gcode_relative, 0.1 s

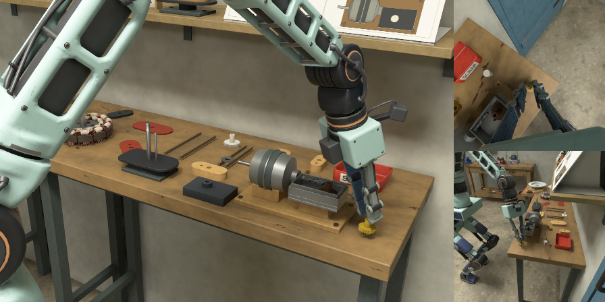R 580 -283 63, 28 -22 -93, -62 -79 0, 19. Base. Camera -235 -473 511, 79 47 -40, 52 -86 2

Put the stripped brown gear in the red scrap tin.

G91 G1 X-0.2 Y-0.6 Z8.1
